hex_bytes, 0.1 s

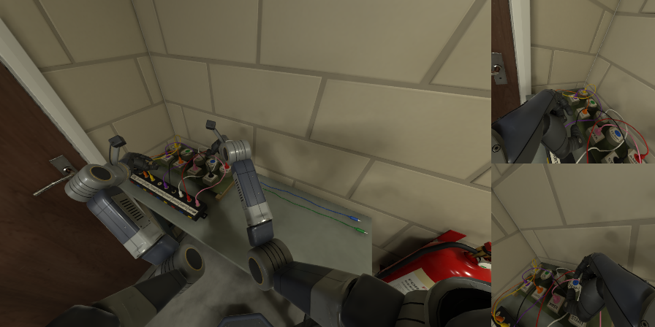R -147 403 545, -74 62 28, 34 -1 94, 10, tips 17 29 106, 18 65 107, 7 43 74, -10 40 66, -21 39 60. L -338 401 462, 50 62 61, 77 1 -64, 10, tips 17 -29 106, 17 -65 108, 7 -43 75, -10 -40 66, -21 -39 60. Base. Camera 624, 0 66 75, 100 0 0

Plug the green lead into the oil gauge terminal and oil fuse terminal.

7FE805802800800800E4E8008008008008008008008008008008008008008008008017FE805800800800E5E8008008008008008008008008008008008008008008007EF80E7E2
